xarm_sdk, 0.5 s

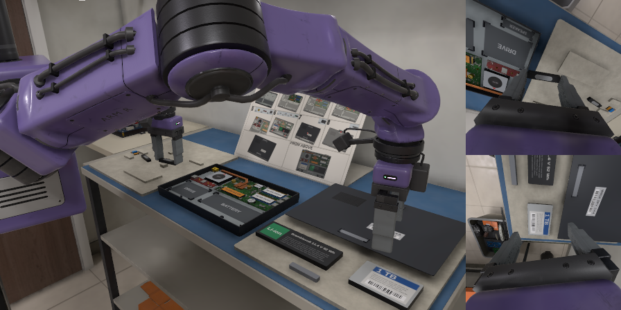R 555 -407 116, 0 0 -100, 87 50 0, 94. L 391 215 83, 0 1 -100, -48 88 1, 63. Base. Camera 94 -742 445, 44 83 -35, 87 -48 -4
right.set_servo_cartesian([555.0, -407.4, 116.4, -179.8, 0.2, 120.0])
right.set_gripper_position(850)
left.set_servo_cartesian([391.4, 215.0, 82.6, 179.6, 0.3, -151.1])
left.set_gripper_position(569)
base.move(0.0, 0.0, 0.0)

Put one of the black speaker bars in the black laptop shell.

right.set_servo_cartesian([555.1, -407.3, 116.2, -179.8, 0.2, 120.0])
left.set_servo_cartesian([363.4, 124.0, 55.2, 179.9, 0.1, -164.3])
left.set_gripper_position(515)
base.move(0.0, 0.1, 0.0)
